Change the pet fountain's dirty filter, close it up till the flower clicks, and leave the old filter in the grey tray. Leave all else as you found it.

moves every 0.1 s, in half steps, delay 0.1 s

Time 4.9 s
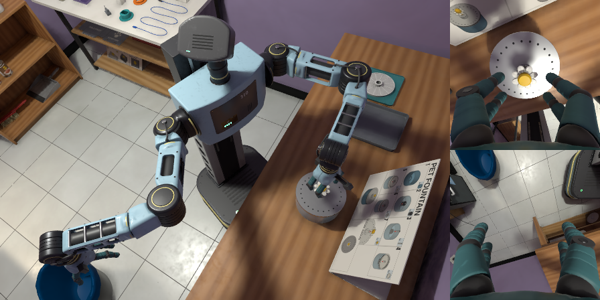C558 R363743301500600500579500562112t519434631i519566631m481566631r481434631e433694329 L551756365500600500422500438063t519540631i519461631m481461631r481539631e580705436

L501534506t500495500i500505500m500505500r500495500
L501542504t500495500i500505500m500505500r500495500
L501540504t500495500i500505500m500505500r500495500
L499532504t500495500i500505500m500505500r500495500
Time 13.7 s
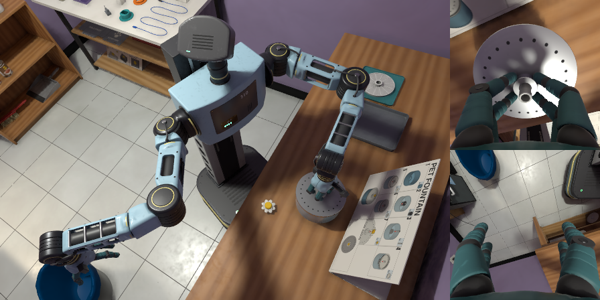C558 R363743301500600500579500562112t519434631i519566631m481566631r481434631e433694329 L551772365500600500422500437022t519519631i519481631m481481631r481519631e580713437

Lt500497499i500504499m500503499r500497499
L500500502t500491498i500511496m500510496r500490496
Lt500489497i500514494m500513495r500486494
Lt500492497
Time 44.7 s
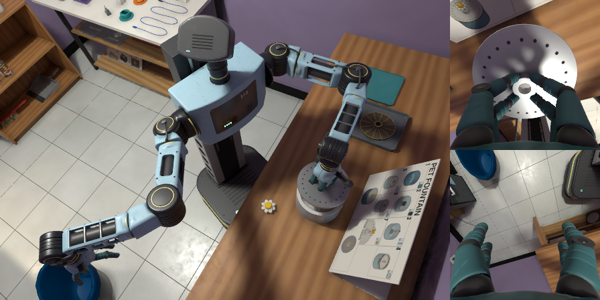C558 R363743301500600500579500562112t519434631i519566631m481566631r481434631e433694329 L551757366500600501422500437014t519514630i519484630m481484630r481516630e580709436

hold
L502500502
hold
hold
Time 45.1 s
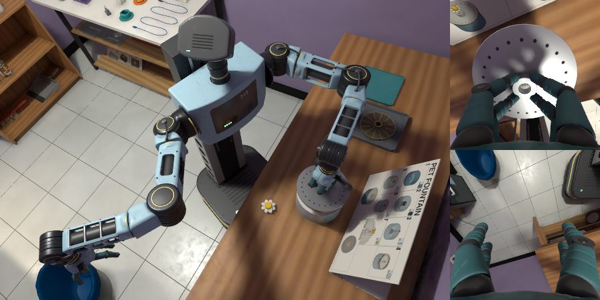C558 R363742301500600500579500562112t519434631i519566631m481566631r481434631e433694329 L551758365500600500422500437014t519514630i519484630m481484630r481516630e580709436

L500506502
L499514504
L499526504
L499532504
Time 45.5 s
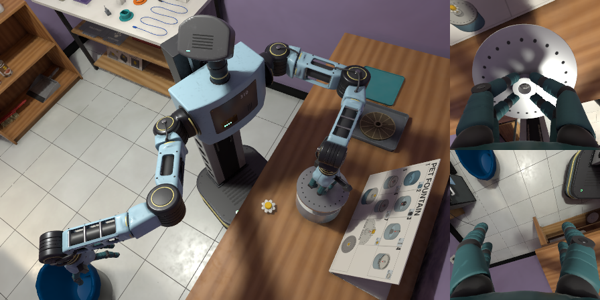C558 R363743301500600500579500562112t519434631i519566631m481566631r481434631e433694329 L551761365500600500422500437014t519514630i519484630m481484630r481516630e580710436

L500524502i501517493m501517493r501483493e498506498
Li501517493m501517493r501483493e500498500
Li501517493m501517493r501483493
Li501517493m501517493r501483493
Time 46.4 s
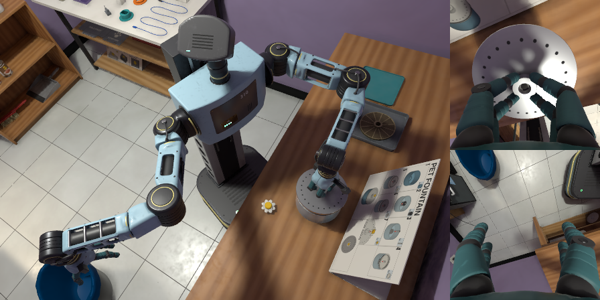C558 R363742301500600500579500562112t519434631i519566631m481566631r481434631e433694329 L551766365500600500422500437014t519514630i519484630m481484630r481515630e580712436

L502540502i502517493m502517493r502483493
L500532502i502517493m502517493r502483493
L500522502i502517493m502517493r502483493
L500510502i502517493m502517493r502483493
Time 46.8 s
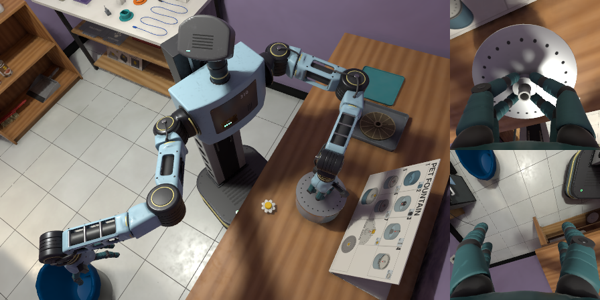C558 R363743301500600500579500562112t519434631i519566631m481566631r481434631e433694329 L551772365500600500422500437014t519514630i519484630m481484630r481515630e579714436

Li502517493m502517493r502483493
Li502518493m502517493r502483493
Li502518493m502517493r502483493
Lt498491497i502517493m502517493r502483493
L500500502t499493498i502513495m502513495r502487495
Lt500498499i501505498m501504498r501495498
L500496502t500501500i500499500m500499500r500501500
L500494502t500503500i500497500m500497500r500503500
L500488502t500505500i500495500m500496500r500505500
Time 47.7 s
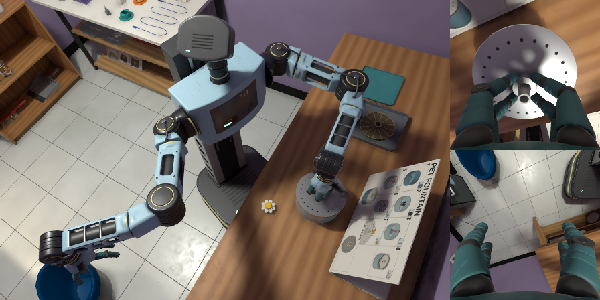C558 R363743301500600500579500562112t519434631i519566631m481566631r481434631e433694329 L551772365500600499422500437018t519516630i519482631m481481631r481517631e579714436

L499476504t500519500i500483500m500483500r500518500
L501462504t499524500i500475499m500475499r500525499
L501444504t499517500i500483500m500482500r500518500
L493434503i500492500m500492500r500508500
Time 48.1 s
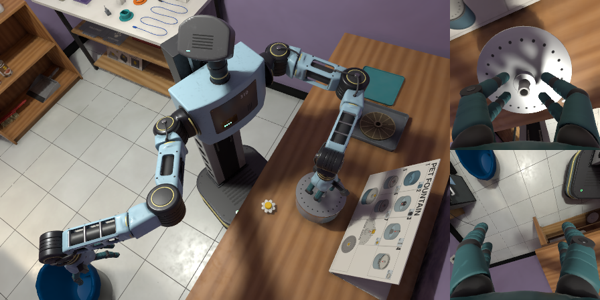C558 R363743301500600500579500562112t519434631i519566631m481566631r481434631e433694329 L551767365500600499422500437061t519538630i519461631m481461631r481538630e580712437

L455446500
L413468496m500501500
L389492494
L391508494
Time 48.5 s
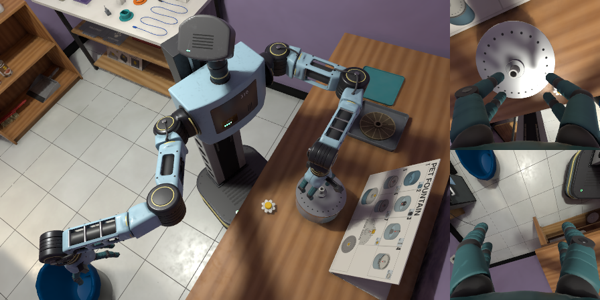C558 R363742301500600500579500562112t519434631i519566631m481566631r481434631e433694329 L539760364500600499422500437063t518540630i519460631m481460631r481540631e577709431

L399522496
L407530497
L409536498
L411544496
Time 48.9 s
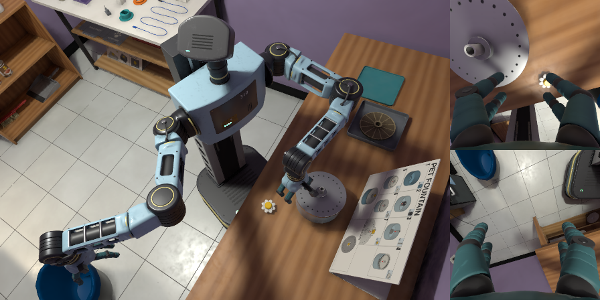C558 R363742301500600500579500562112t519434631i519566631m481566631r481434631e434694329 L522764363501600500422500437063t518540630i519460631m481460631r481540631e570712423

L417554497
L423560496
L433568498
L443570498
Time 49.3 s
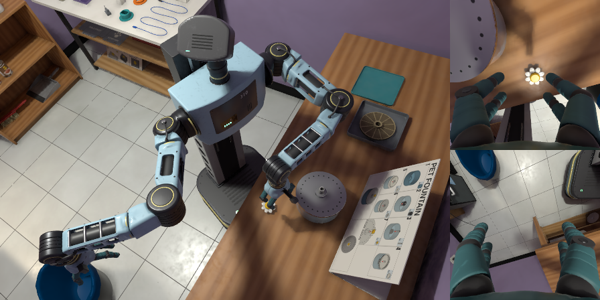C558 R363743301500600500579500562112t519434631i519566631m481566631r481434631e434694329 L508775362501600500422500437063t518540630i519460631m481460631r481540631e562717416

L459564501
L475550502
L489528502
L497512504
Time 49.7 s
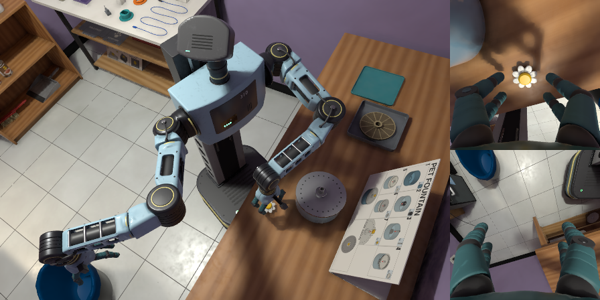C558 R363743301500600500579500562112t519434631i519566631m481566631r481434631e434694329 L502784361500600500422500437063t518540630i519460631m481460631r481540631e558721414

hold
L502500502
hold
L502502502t500494500i500505500m500505500r500495500
L501512504
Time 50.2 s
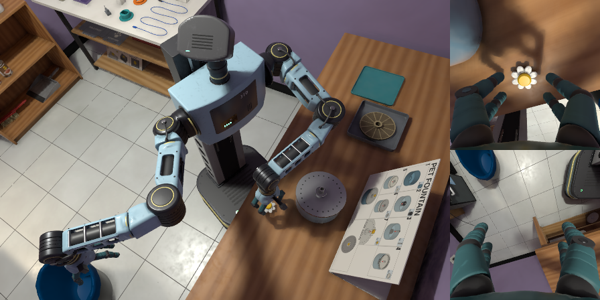C558 R363743301500600500579500562112t519434631i519566631m481566631r481434631e434694329 L502785361500600499422500437061t518539630i519461631m481461631r481539631e558722414

L501526504t500494500i500505500m500505500r500495500
L501538504t500495500i500505500m500505500r500495500
L499542504t500495500i500505500m500505500r500495500
L499536504t500496500i500505500m500505500r500495500
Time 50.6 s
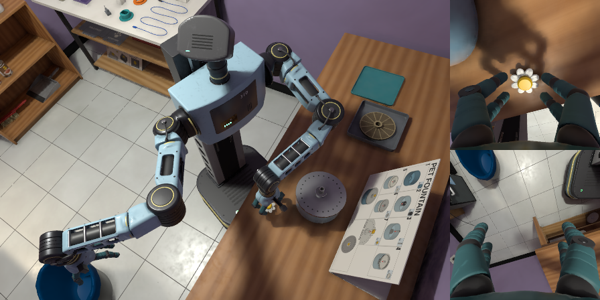C558 R363743301500600500579500562112t519434631i519566631m481566631r481434631e434694329 L502791362500600500422500437048t518531631i519467631m481467631r481533631e557724414

L499524504t500496500i500505500m500505500r500495500
L501512504t500496500i500505500m500505500r500495500
Lt500496500i500505500m500505500r500495500
Lt500501500i500505500m500499500r500501500
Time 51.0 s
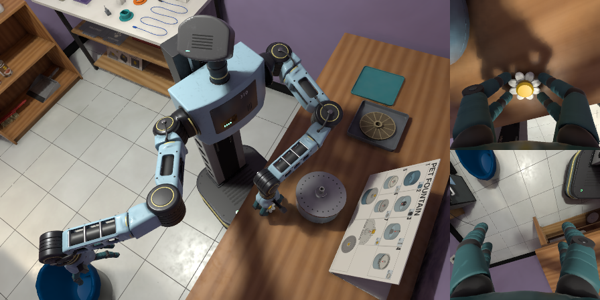C558 R363743301500600500579500562112t519434631i519566631m481566631r481434631e434694329 L502794362500600499422500437039t518527631i519472631m481471631r481528631e557726415

Lt500499500i500503500m500503500r500497500
Lt500495499i500508498m500509498r500491498
L500500502t500493499i500509498m500511498r500489498
hold
Lm500509498
hold
L500498502
L500486502
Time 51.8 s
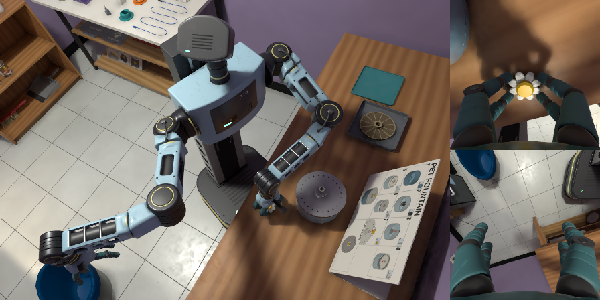C558 R363743301500600500579500562112t519434631i519566631m481566631r481434631e434694329 L502794362500600499422500437037t519527631i519473631m481473631r481527631e557726415

L502468502
L512438502
L526416505
L542400506
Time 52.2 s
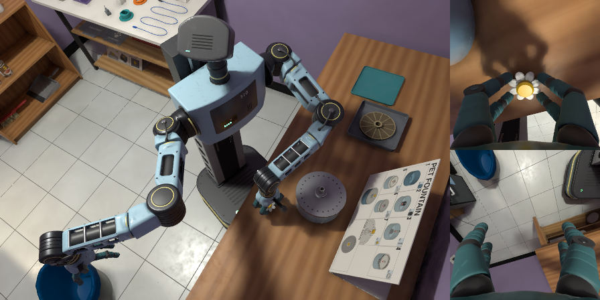C558 R363743301500600500579500562112t519434631i519566631m481566631r481434631e434694329 L503787362500600499422500437037t519527631i519473631m481473631r481527631e559722415

L554396506
L568400506
L582410509
L596426509
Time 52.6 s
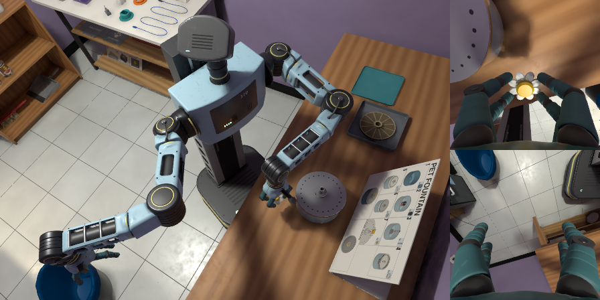C558 R363743301500600500579500562112t519434631i519566631m481566631r481434631e434694329 L513770363500600499422499437037t519526631i519473631m481473631r481527631e567713420

L606440511
L614454511
L616464511
L614478511
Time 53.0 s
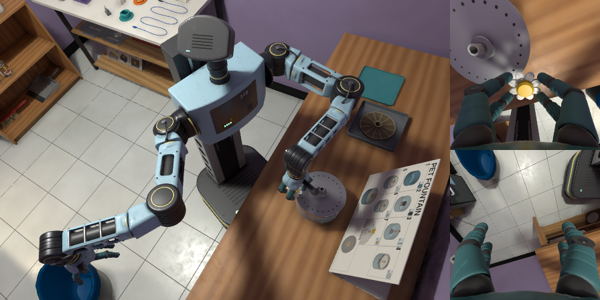C558 R363742301500600500579500562112t519434631i519566631m481566631r481434631e433694329 L531760364500600499422499437037t519526631i519473631m481473631r481527631e576709429

L606490509
L582506509
L554514506
L528514505
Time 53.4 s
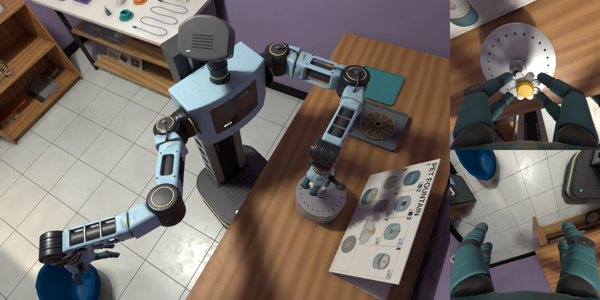C558 R363742301500600500579500562112t519434631i519566631m481566631r481434631e433694329 L548758365500600499422499437037t519526631i519473631m481473631r481527631e580709436

hold
hold
hold
hold
hold
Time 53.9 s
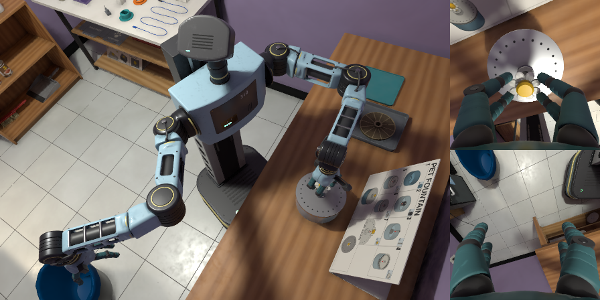C558 R363743301500600500579500562112t519434631i519566631m481566631r481434631e433694329 L551760366500600499422500437037t519526631i519473631m481473631r481527631e580709437

L500502502
L498506500
L498514500
L500516502
L500512502
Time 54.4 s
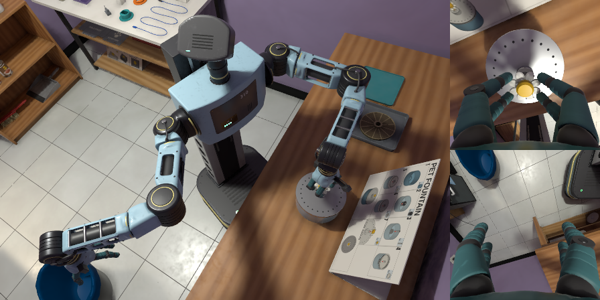C558 R363743301500600500579500562112t519434631i519566631m481566631r481434631e433694329 L551762365500600500422500437037t519526631i519473631m481473631r481527631e580710436

hold
L500502502
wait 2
L499504504
L499510504
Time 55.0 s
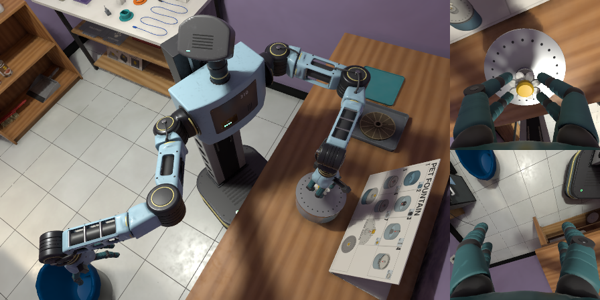C558 R363743301500600500579500562112t519434631i519566631m481566631r481434631e433694329 L551763365500600499422500437037t519526631i519473631m481473631r481527631e580711436

L499514504
L500514502
hold
L500506502
